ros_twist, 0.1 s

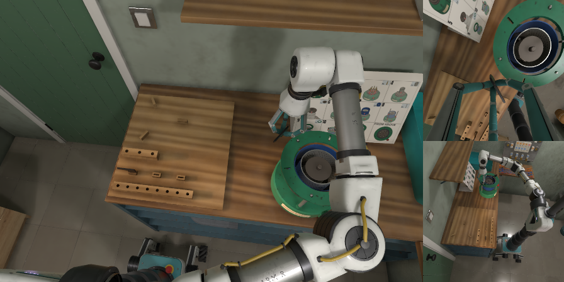R 534 -466 1150, 0 1 -100, -100 8 0, 1, tips 0 -6 199, 9 5 200, -4 1 199. Base. Camera 109 -331 1893, 44 10 -89, 14 -99 -4

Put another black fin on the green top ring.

twist: {linear: {x: 0.047, y: -0.231, z: -0.008}, angular: {x: -0.06, y: 0.03, z: 0.41}}
gripper: {position: 0.001}
thumb: {thumb_x: 0.000, thumb_y: 0.000, thumb_z: 0.000}
index: {index_x: 0.000, index_y: 0.000, index_z: 0.000}
middle: {middle_x: 0.000, middle_y: 0.000, middle_z: 0.000}
cmd_vel: {linear: {x: 0.000, y: 0.000}, angular: {z: 0.00}}
